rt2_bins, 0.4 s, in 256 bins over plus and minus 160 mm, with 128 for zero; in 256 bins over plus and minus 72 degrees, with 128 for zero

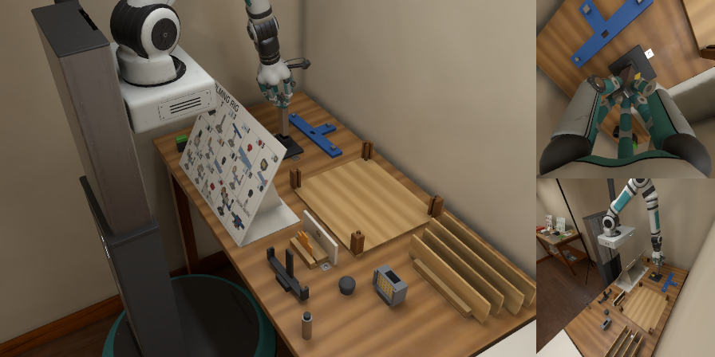R 465 131 180, 19 -1 -98, -98 -2 -19, 11, tips 0 -21 149, 18 0 150, 5 8 149, -6 8 148, -20 -1 150. Base. Camera -225 -1072 1024, 36 68 -64, 87 -49 -4

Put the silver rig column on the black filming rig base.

0 128 128 128 127 125 128 187 128 128 128 128 128 128 128 128 128 128 128 128 128 128 128 128 128 128
